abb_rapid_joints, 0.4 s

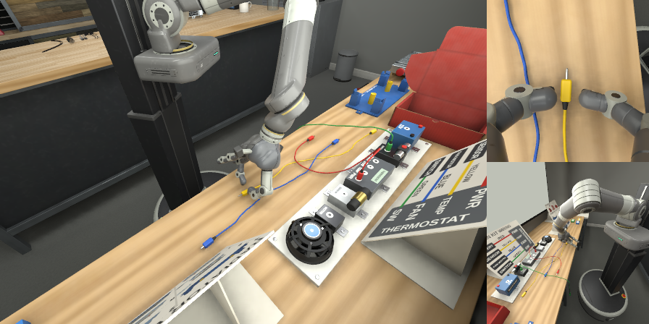R joints -18 73 -55 112 42 47 143, 393 -304 846, -32 -28 -90, -75 66 6, 22, tips 0 -24 158, 30 124 157, 0 22 160, -30 124 158. Torso joints 860. Base. Camera 544 -732 1356, -25 70 -67, 95 29 -5
MoveAbsJ [-17.5,73.3,-55.2,111.9,41.9,46.8,143.2], vmax, fine, tool0;
g_MoveTo 22.0;
Set_thumb [0.0,-23.7,158.1];
Set_index [30.3,124.3,157.4];
Set_middle [0.0,21.7,160.2];
Set_ring [-30.3,123.8,157.8];
Set_torso [859.6];
Set_base [0.0,0.0,0.0];

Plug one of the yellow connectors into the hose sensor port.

MoveAbsJ [-16.9,75.2,-53.7,111.0,44.4,45.2,143.8], vmax, fine, tool0;
g_MoveTo 22.3;
Set_thumb [0.0,-24.3,158.0];
Set_index [30.3,124.1,157.6];
Set_middle [0.0,22.5,159.9];
Set_ring [-30.3,124.6,157.5];
Set_base [0.2,0.0,0.0];
